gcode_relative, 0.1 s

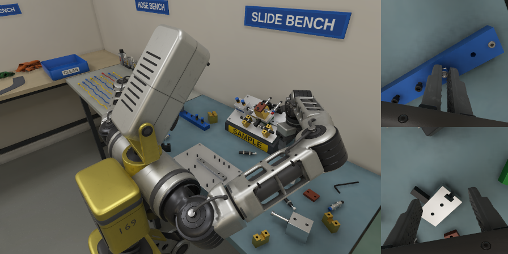R 540 -140 87, 0 0 -100, 95 -32 0, 62. L 493 466 41, 0 0 -100, 70 71 0, 9. Base. Camera -136 -461 659, 49 67 -55, 78 -62 -6

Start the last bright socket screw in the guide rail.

T2 G91 G1 X0.0 Y0.0 Z10.0 A0.0 B0.0 C0.0 S0.0
